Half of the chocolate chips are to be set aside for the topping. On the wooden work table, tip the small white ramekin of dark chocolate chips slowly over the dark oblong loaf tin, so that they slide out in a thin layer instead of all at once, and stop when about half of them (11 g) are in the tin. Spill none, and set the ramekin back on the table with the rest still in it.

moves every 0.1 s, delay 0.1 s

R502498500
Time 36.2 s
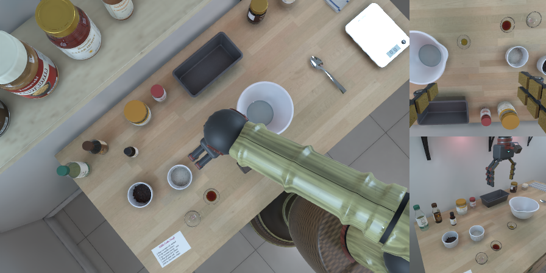C584 R508699268500600500423500436132e588585217

R496501495501502500500
R488505488503505501500
R478510480505509501500
R471512475507512501500
R466515471508513502500
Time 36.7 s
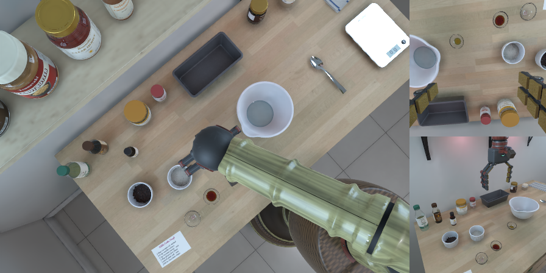C584 R501703262500600505417503444132e585586215

R464516469508514503500
R464517468508514503500
R463516468509515503500
R463517468509515503500
R462517467508515502500
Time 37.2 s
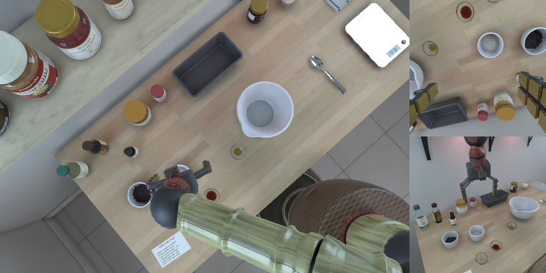C584 R480712246501598522405508470132e570593208

R462517467508515502500
R462517468508515503500
R463517468509514503500
R464516468509514503500
R464519468508514503500
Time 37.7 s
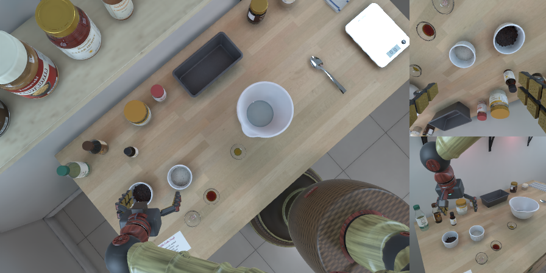C584 R458722229507593536400508499132e549608199

R464521470508515503500
R466528475509515502500
R469534481509514502500
R479539492507512502500
R490539503506509503500
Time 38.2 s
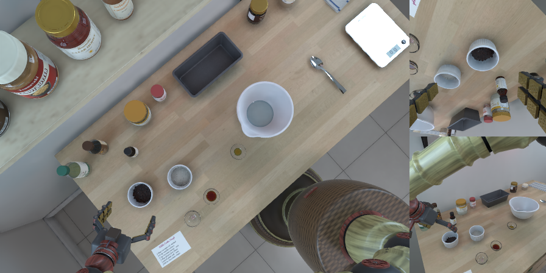C584 R438738215517587547404503528132e528636188

R500533511504505502500
R505526514501502501500
R506515512
R504506505
R502499500500499501500
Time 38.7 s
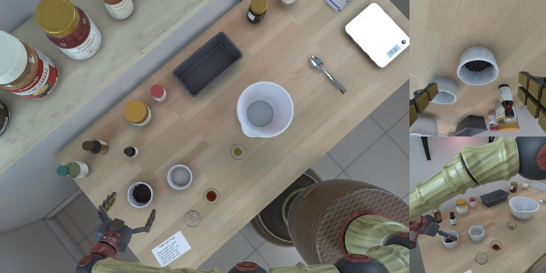C584 R438753220519585550406501535132e522651189

hold
R502498500500500500491
R502503502
R504512506500500500484
R506519508
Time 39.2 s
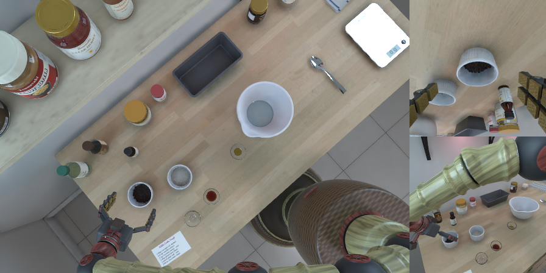C584 R438754221519585550406500535132e521651189

R507521510
R506519510
R506516510
R505512508
R504509507
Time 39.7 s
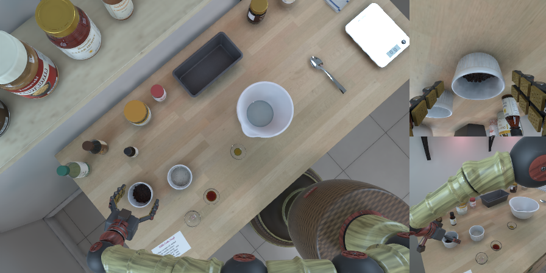C584 R440766226519585550406501534116e521656192

R503505504
hold
hold
R502498500500500501460
R502498500500500501460
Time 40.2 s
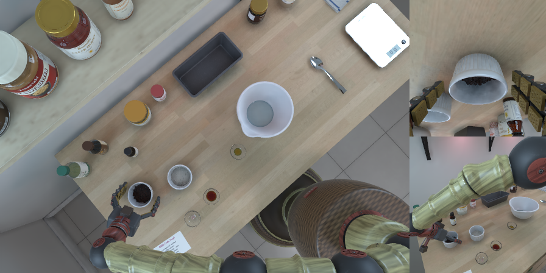C584 R440768227519585550406500534116e520658193

R502498500500500500460
hold
hold
R502497500500500500460
R502497500500500500460
